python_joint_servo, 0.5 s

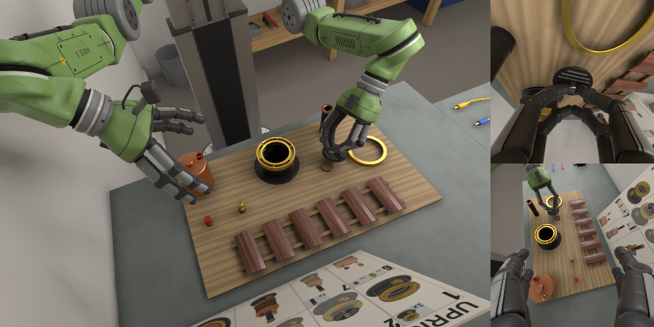R joints 17 3 76 33 97 -142 66, 571 -185 260, 13 61 -78, 98 -21 0, 126, tips 18 -74 147, 18 74 147, -18 74 147, -18 -74 147. L joints 10 9 9 88 77 -119 -129, 540 125 71, 20 -58 -79, 96 26 6, 6, tips 18 11 146, 18 -11 146, -18 -5 145, -18 4 145. Torso joints 807. Base. Camera 880 -155 620, -58 10 -81, 35 93 -13
right.servo_j([0.297, 0.044, 1.331, 0.578, 1.685, -2.479, 1.148])
right.gripper.move(0.126)
right.move_thumb(0.018, -0.074, 0.147)
right.move_index(0.018, 0.074, 0.147)
right.move_middle(-0.018, 0.074, 0.147)
right.move_ring(-0.018, -0.074, 0.147)
left.servo_j([0.175, 0.149, 0.151, 1.532, 1.350, -2.069, -2.249])
left.gripper.move(0.006)
left.move_thumb(0.018, 0.011, 0.146)
left.move_index(0.018, -0.011, 0.146)
left.move_middle(-0.018, -0.005, 0.145)
left.move_ring(-0.018, 0.004, 0.145)
torso.move(0.807)
base.move(0.000, 0.000, 0.000)

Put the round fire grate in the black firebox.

right.servo_j([0.297, 0.045, 1.330, 0.578, 1.684, -2.478, 1.147])
left.servo_j([-0.059, 0.052, 0.275, 1.671, 1.333, -2.152, -1.912])
left.gripper.move(0.000)
left.move_thumb(0.018, -0.018, 0.128)
left.move_index(0.018, 0.029, 0.118)
left.move_middle(-0.018, 0.031, 0.119)
left.move_ring(-0.018, -0.030, 0.119)
